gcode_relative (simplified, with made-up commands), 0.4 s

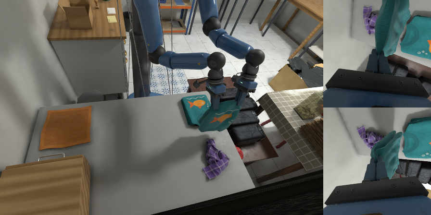R 577 -223 293, 42 -14 -90, -70 57 -42, 7. L 658 -116 294, 26 -36 -90, -74 52 -43, 7. Base. Camera 621 -790 900, -31 51 -81, 77 63 10

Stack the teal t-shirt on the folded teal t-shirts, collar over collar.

T1 G91 G1 X8.7 Y-0.7 Z-33.2 A0.0 B0.3 C0.6 S4.7
T2 G91 G1 X7.6 Y0.7 Z-33.0 A0.0 B0.3 C0.7 S6.2
